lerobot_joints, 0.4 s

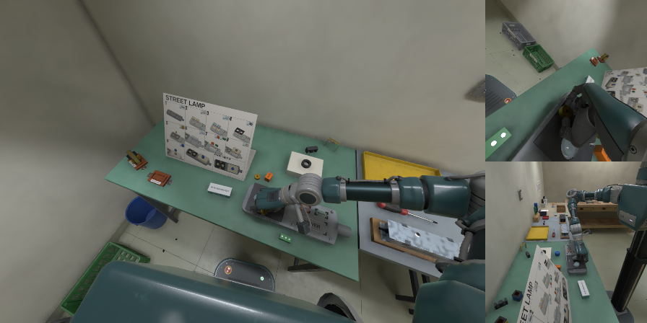R joints 82 47 -123 121 79 -24 -26, 334 -27 898, 3 2 -100, -10 99 2, 8, tips 14 31 107, 21 64 110, 6 45 69, -10 42 62, -22 41 55. Torso joints 800. Base. Camera 124 10 1511, 56 12 -82, 20 -98 0
{"j1.pos": 82.3, "j2.pos": 46.8, "j3.pos": -123.2, "j4.pos": 121.0, "j5.pos": 78.5, "j6.pos": -24.2, "j7.pos": -25.8, "grip.pos": 9, "thumb_x.pos": 13.9, "thumb_y.pos": 31.4, "thumb_z.pos": 107.4, "index_x.pos": 20.7, "index_y.pos": 64.4, "index_z.pos": 109.9, "middle_x.pos": 6.4, "middle_y.pos": 44.9, "middle_z.pos": 69.1, "ring_x.pos": -9.8, "ring_y.pos": 41.8, "ring_z.pos": 61.7, "little_x.pos": -21.6, "little_y.pos": 40.5, "little_z.pos": 55.0, "t1.pos": 800.1, "forward.pos": 0.0, "left.pos": 0.0, "turn_left.pos": 0.0}

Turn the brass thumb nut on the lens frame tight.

{"j1.pos": 82.1, "j2.pos": 46.7, "j3.pos": -123.2, "j4.pos": 121.1, "j5.pos": 78.1, "j6.pos": -24.2, "j7.pos": -25.4, "grip.pos": 12, "thumb_x.pos": 17.4, "thumb_y.pos": 27.5, "thumb_z.pos": 107.0, "index_x.pos": 17.5, "index_y.pos": 67.2, "index_z.pos": 108.5, "middle_x.pos": 6.4, "middle_y.pos": 44.9, "middle_z.pos": 68.3, "ring_x.pos": -9.8, "ring_y.pos": 41.8, "ring_z.pos": 61.2, "little_x.pos": -20.8, "little_y.pos": 40.6, "little_z.pos": 55.8, "t1.pos": 800.1, "forward.pos": 0.0, "left.pos": 0.2, "turn_left.pos": 0.0}
